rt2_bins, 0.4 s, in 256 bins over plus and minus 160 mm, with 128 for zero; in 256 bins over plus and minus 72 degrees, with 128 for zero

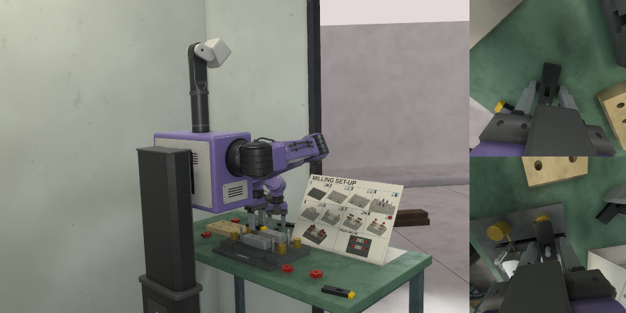R 374 66 79, 0 0 -100, 100 1 0, 48. L 546 111 14, 0 1 -100, -73 68 0, 46. Base. Camera -893 -1189 613, 67 73 -13, 73 -68 -4

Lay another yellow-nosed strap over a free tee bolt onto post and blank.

0 128 128 137 128 128 128 126 128 128 128 128 128 128 255 128 128 128
